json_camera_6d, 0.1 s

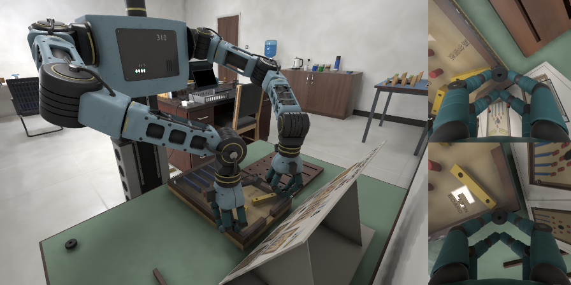R 34 209 538, 2 91 41, 36 37 -85, 20, tips 19 -18 130, 19 18 130, -19 7 127, -19 -6 127. L 214 152 659, 2 91 41, 100 -4 6, 20, tips 18 18 131, 19 -18 131, -19 -7 127, -19 6 127. Base. Camera 1256, -2 -91 -41
{"right": {"position": [0.034, 0.209, 0.538], "rotation": [0.932, -0.167, 0.322, 0.362, 0.373, -0.854], "gripper": 0.020, "thumb": [0.019, -0.018, 0.130], "index": [0.019, 0.018, 0.130], "middle": [-0.019, 0.007, 0.127], "ring": [-0.019, -0.006, 0.127]}, "left": {"position": [0.214, 0.152, 0.659], "rotation": [-0.072, -0.411, 0.909, 0.997, -0.044, 0.060], "gripper": 0.020, "thumb": [0.018, 0.018, 0.131], "index": [0.019, -0.018, 0.131], "middle": [-0.019, -0.007, 0.127], "ring": [-0.019, 0.006, 0.127]}, "base": [0.000, 0.000, 0.000]}

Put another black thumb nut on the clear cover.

{"right": {"position": [0.033, 0.205, 0.549], "rotation": [0.957, 0.102, -0.270, -0.288, 0.396, -0.872], "gripper": 0.005, "thumb": [0.019, -0.008, 0.127], "index": [0.019, 0.002, 0.124], "middle": [-0.019, 0.003, 0.126], "ring": [-0.019, -0.003, 0.126]}, "left": {"position": [0.201, 0.152, 0.663], "rotation": [0.571, -0.350, 0.742, 0.820, 0.226, -0.525], "gripper": 0.005, "thumb": [0.018, 0.008, 0.127], "index": [0.017, -0.003, 0.125], "middle": [-0.019, -0.004, 0.126], "ring": [-0.019, 0.003, 0.126]}, "base": [0.000, 0.000, 0.000]}
